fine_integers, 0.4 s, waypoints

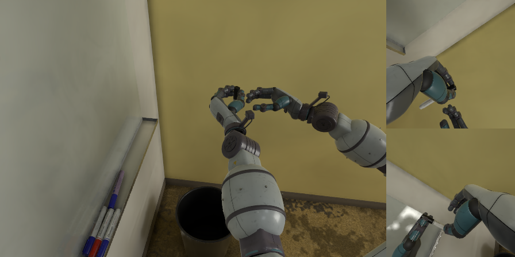R 736 131 831, 41 91 -1, 91 -41 0, 44, tips 21 26 153, 30 89 155, 5 90 154. L 755 213 893, 39 -92 2, -92 -39 -1, 12, tips 22 -43 153, 29 -76 154, 6 -76 154. Camera 180 822 1427, 61 -46 -64, -60 -80 0
73597,13064,83128,-15189,-9811,-15081,4361,2078,2568,15285,2974,8933,15460,543,9006,15403,75513,21280,89348,14744,-9898,15242,1217,2193,-4313,15265,2877,-7576,15420,564,-7564,15434

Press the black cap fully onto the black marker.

71377,7938,82747,-15145,-9825,-15092,4988,2081,2288,15290,3028,9341,15459,545,9299,15401,74706,26856,89450,17508,-10868,14193,0,2590,-6713,14365,2931,-5852,14803,654,-6651,15046
